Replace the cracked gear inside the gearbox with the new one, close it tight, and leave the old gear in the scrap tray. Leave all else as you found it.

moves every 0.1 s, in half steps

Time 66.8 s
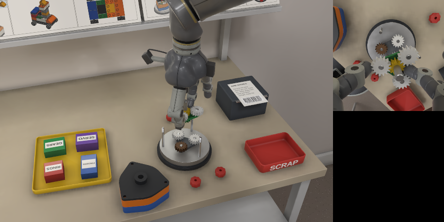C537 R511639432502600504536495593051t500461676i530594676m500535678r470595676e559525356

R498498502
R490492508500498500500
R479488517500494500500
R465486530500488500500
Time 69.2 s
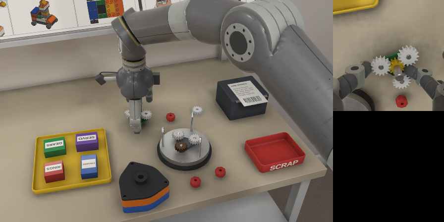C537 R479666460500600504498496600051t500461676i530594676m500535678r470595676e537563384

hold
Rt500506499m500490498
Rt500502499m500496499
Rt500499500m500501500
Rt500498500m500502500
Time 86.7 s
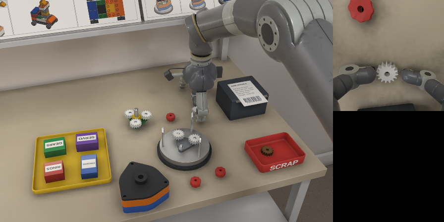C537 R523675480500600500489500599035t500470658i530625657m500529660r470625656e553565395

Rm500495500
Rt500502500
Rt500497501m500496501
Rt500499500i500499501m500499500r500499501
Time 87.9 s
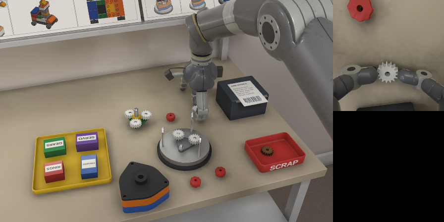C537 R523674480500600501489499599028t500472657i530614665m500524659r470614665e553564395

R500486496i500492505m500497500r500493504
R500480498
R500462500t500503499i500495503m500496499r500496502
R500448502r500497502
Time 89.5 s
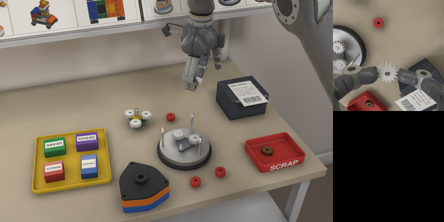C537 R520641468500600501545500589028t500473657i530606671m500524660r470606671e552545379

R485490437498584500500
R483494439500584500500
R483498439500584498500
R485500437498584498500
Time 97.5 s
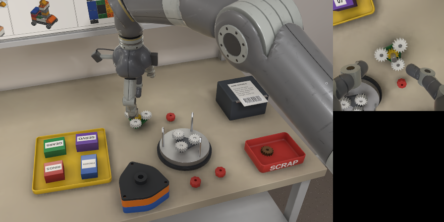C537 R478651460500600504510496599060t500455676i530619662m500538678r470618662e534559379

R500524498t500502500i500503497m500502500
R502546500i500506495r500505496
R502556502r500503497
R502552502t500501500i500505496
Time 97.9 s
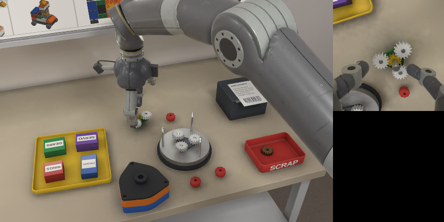C537 R478660460500600504510496599062t500456676i530623659m500541678r470624658e533562380

R502542500i500503497
R500530498t500504500m500498500
R500516500t500503500i500500499m500496500r500499501
R500506500t500503500i500501499m500497500r500500501
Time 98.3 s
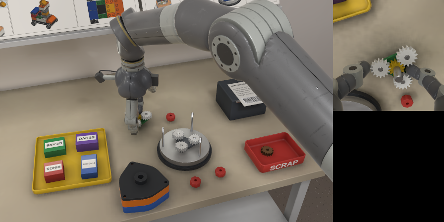C537 R478666460500600504510496599058t500458676i530624657m500539678r470624657e532564381

Rt500501500m500499500
R500502500t500504499i500498502m500495499r500498502
R500500500t500507499i500493506m500490499r500495505
Rt500506499i500493506m500492499r500491507
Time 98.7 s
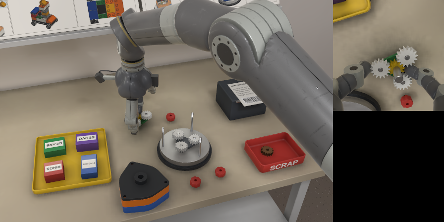C537 R478666460500600504510496599053t500460676i530621660m500536678r470621661e532564381

Rt500508499i500492506m500489498r500491507
R500502500i500492506m500489498r500492506
Rt500510498i500492506m500487497r500492505
R500500500i500492505r500492505
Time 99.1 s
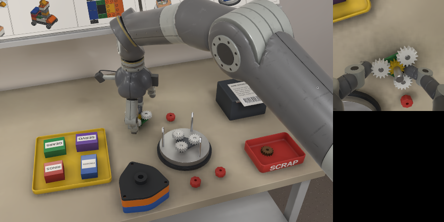C537 R478666460500600504510496599051t500461675i530611667m500536677r470609669e532564381

R500498500i500492505r500492505
R500492500i500492505r500492505
R500484500i500492505r500492504
R500472500i500492504
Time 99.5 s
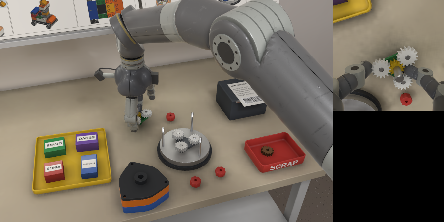C537 R478664460500600504510496599051t500461675i530602673m500536677r470600674e532564381

R500444500r500496502
R500422500i500496502r500496502
R502444500i500497501
R502482500i500497501
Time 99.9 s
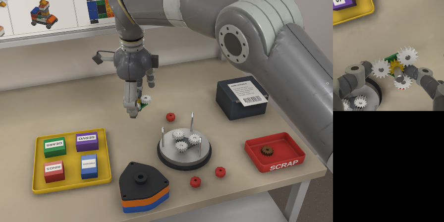C537 R478652460500600504510496599051t500461675i530596676m500536677r470595676e534559379

hold
hold
hold
hold
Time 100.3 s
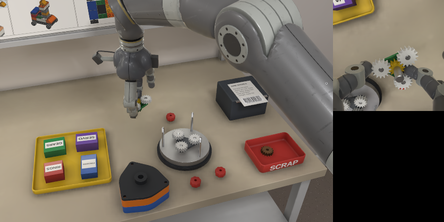C537 R478652460500600504510496599051t500461675i530594676m500536677r470595676e533559379

R500476500
R500452498
R500440498
R502446498
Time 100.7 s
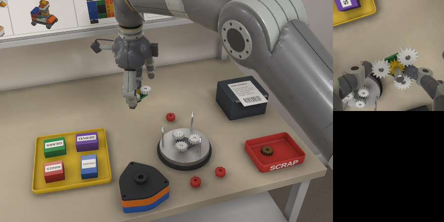C537 R478642460500600504510496599051t500461675i530594676m500536677r470595676e534557378

R506462496500504498500
R515480489500510498500
R523488481500516500500
R531486474500522500500
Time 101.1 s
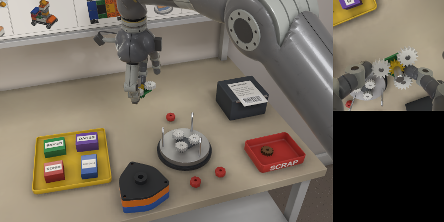C537 R482638456501600504520495598051t500461675i530594676m500536677r470595676e536552374

R540486468500528500500
R544490464500532500500
R546492462500532500500
R546496462500532498500
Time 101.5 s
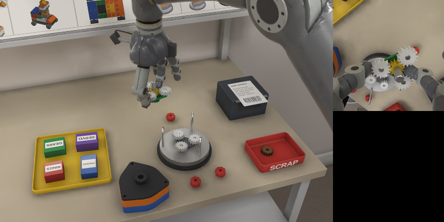C537 R490636449501600505540495592051t500461675i530594676m500536677r470595676e541541366

R546498462498532498500
R546502460498534500500
R546504462500534500500
R544506462500532498500
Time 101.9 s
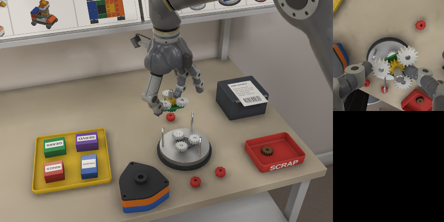C537 R502637440502600504564496576051t500461675i530594676m500536677r470595676e546533358

R540510466500528498500
R535512472498522500500
R527510481498516500500
R517512487500512498500
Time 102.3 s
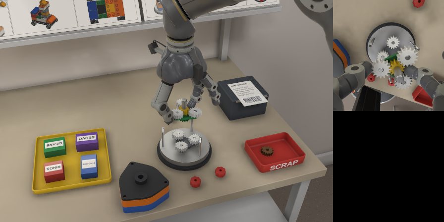C537 R509639434503600503576496565051t500461675i530594676m500536677r470595676e549529353

R508508492500506498500
R502504496
R500502500
hold
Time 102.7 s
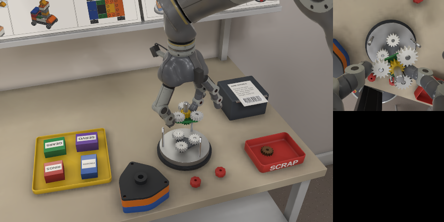C537 R509640433504600503577496564051t500461675i530594676m500536677r470595676e549528353

hold
hold
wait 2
R500524500
R500550500
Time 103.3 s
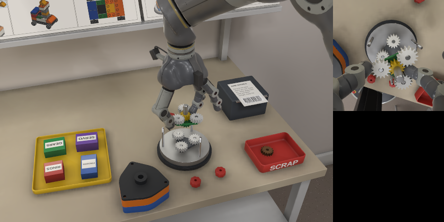C537 R509644433504600503577495564051t500461675i530594676m500536677r470595676e548529354

R500562500
R502556498
R502536498
R500518500
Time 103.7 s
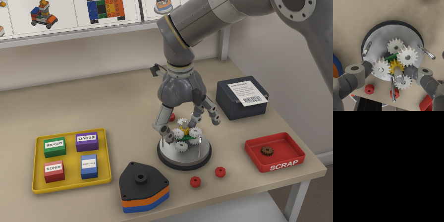C537 R509654433504600502577496564051t500461675i530594676m500536677r470595676e545533357

R502508500
R502506500
hold
hold
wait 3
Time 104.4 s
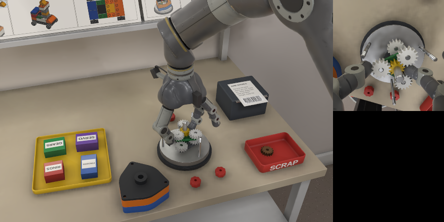C537 R509656433504600503577495564051t500461675i530594676m500536677r470595676e544533357

R500504500
R500508500
R500510500500498500500
R500508500
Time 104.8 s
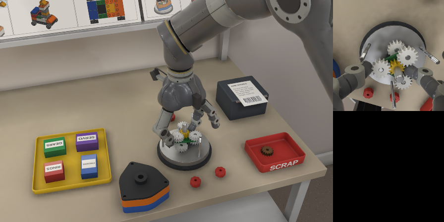C537 R509657433504600503576495565051t500461675i530594676m500536677r470595676e544534358

R500504498500498500500
hold
R500500500
hold
Rt500507499m500490498
Rt500503500m500496500
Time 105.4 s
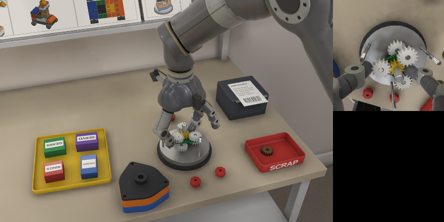C537 R509658433504600503576495565051t500461675i530594676m500536677r470595676e544534358

Rt500499500m500501500
Rt500498500m500502500
Rt500497500m500503500
Rt500496500m500504500
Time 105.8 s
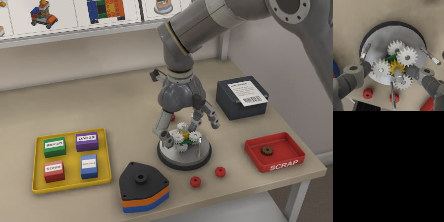C537 R509658433504600503576495565057t500459676i530594676m500539678r470595676e544534358

Rt500494500i500514493m500506500r500513493
Ri500520489m500507500r500517491
Ri500520488m500504500r500517490
Ri500515489m500501500r500514490
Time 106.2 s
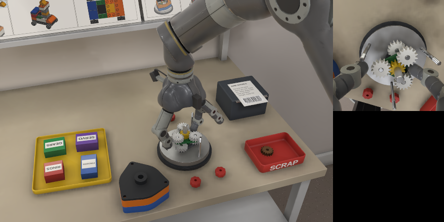C537 R509658433504600503576495565068t500454676i530614665m500545678r470612667e544534358

R500494500i500511491r500511492
R502452500498500504500i500508494r500510492
R502408500494500508500
R502424500
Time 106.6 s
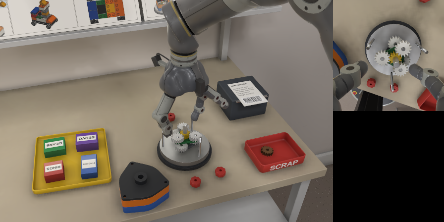C537 R509645433500600501576500565068t500454676i530625657m500545678r470624658e548530356

R500474500
Rr500501499
hold
R502498500i500500499
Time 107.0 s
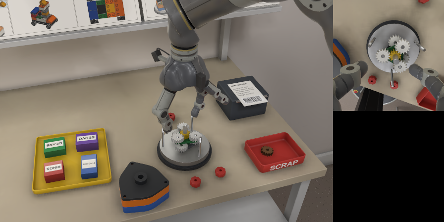C537 R509644433500600500576500565068t500454676i530624658m500545678r470623658e549529355

hold
R500498500t500492500i500501499m500507500
R500492500t500484500m500516500r500502498
R498488496500488500500t500477500m500523500
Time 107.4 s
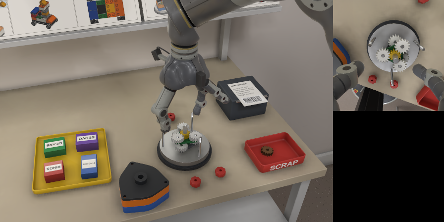C537 R509643433500600500575500566088t500444676i530625656m500555678r470623658e549529355

R489486485500466500500t500480500m500519500
R483484475500442500500
R478484467500424498500
R476488461500414498500
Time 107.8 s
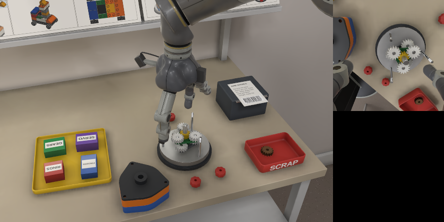C537 R505640427501600501535499593118t500429676i530625657m500570678r470623659e552527353

R472492461502410500500
R474494461502410500500
R476494463500412500500
R474496461500412500500
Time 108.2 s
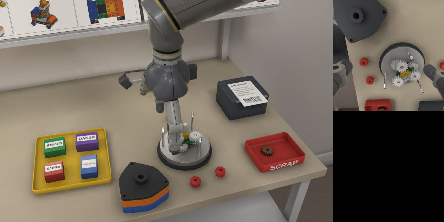C537 R499638419500600502467498594119t500428676i530625657m500570678r470623659e556524351

R474498461500412500500
R474500463500412500500
R474502463500412502500
R476504461500412502500
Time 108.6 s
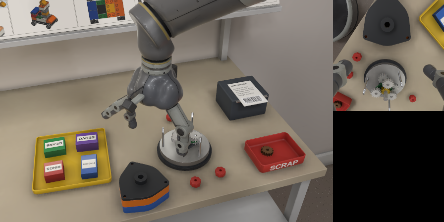C537 R493639410498600502414497552119t500428676i530625657m500570678r470623659e558523350

R476506461500412502500e500498496
R474508463500410500500
R472510461500410500500
R476512465498418502500
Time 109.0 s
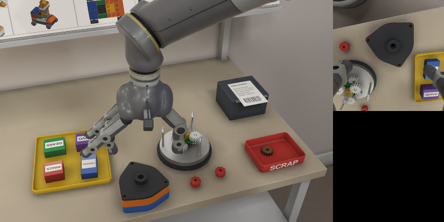C537 R487641402497600500401497485119t500428676i530625657m500570678r470623659e558523350

R481514471498432502500
R487522481500452500500
R494538490500478500500
R498538498
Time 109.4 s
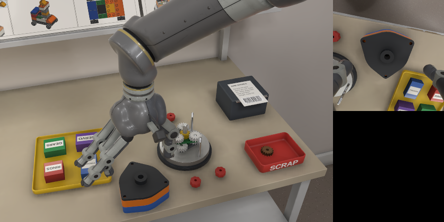C537 R485647398497600498410496457119t500428676i530625657m500570678r470623659e557524353

R500520500
hold
hold
hold
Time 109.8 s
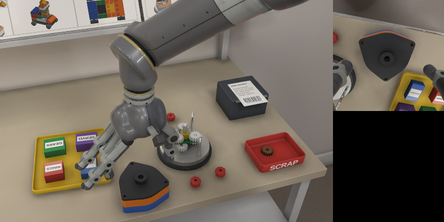C537 R485648398496600498410496457119t500428676i530625657m500570678r470623659e556525353

R500536500
R500570498
R500584498
R500578498
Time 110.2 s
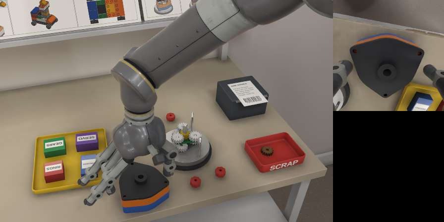C537 R485663398497600498410496457119t500428676i530625657m500570678r470623659e552529358

R502558498
R502534500
R502514500
hold
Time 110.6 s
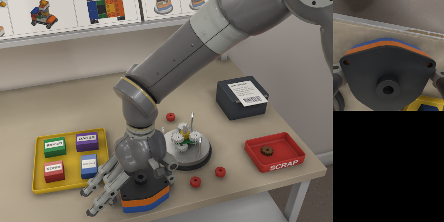C537 R485670398496600498410496457119t500428676i530625657m500570678r470623659e549533361

hold
Rt500506500m500496500r500502498
Rm500495500
R500500500m500495500
Rm500495500
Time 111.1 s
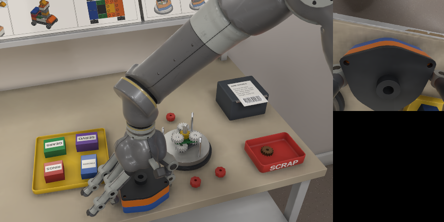C537 R485670398496600498410496457109t500432676i530625657m500565678r470622659e549533361

Rm500495500
Rt500497500m500495500
Rm500495500
Rm500495500
Rt500499500m500495500
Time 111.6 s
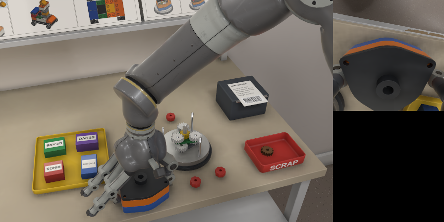C537 R485670398496600498410496457106t500430676i530625657m500560678r470622659e549533361

Rt500504500m500498500
Rt500508500i500497503m500493500r500501499
Rt500513501i500493506m500486500r500497502
R500496500t500514501i500493506m500481499r500493505
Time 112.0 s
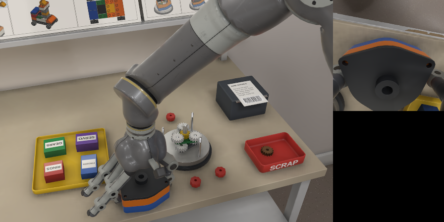C537 R485670398496600498410496457101t500433676i530622659m500557678r470620661e549533361

R500484500i500492506m500481499r500492506
R500466500t500515500i500492506m500479498r500495503
R500436500i500492506r500498501
R500416500i500492505
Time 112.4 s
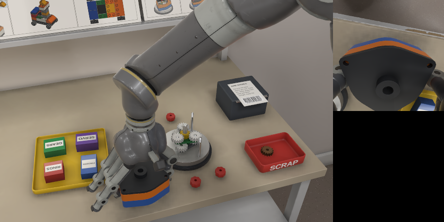C537 R485665398496600498410496457099t500434676i530613666m500557678r470607671e552529358

R500440500i500492505r500503498
R500480500i500492505
Ri500492505
hold
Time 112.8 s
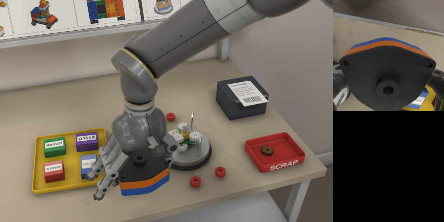C537 R485655398496600498410496457099t500434676i530603673m500557678r470605672e555527356

R502492500
R500474500
R500454500
R502444498
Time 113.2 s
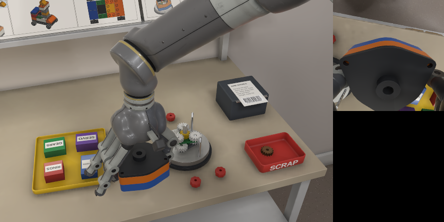C537 R485650398496600499410496457099t500434676i530599675m500557678r470605672e556525354

R502446502500502500500
R505462510500506500500
R511478517498510500500
R519486527498516500500
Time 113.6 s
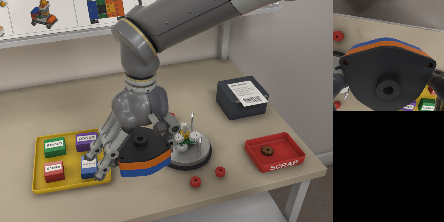C537 R486641400496600498408495461099t500434676i530599675m500557678r470605672e560523351

R526486537500522500500
R534486546500528500500
R539488554500534500500
R539492556500534498500
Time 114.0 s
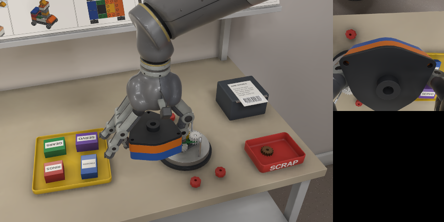C537 R493638409495600499402495481099t500434676i530599675m500557678r470605672e562523352

R539496556500534498500
R539498556500534500500
R541502556502534500500
R541504556502534500500
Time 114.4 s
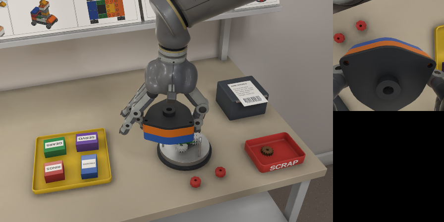C537 R502638422496600500400496508099t500434676i530599675m500557678r470605672e563524356

R539508554500534500500
R534512548500530500500
R528512541502524500500
R521510529502518500500
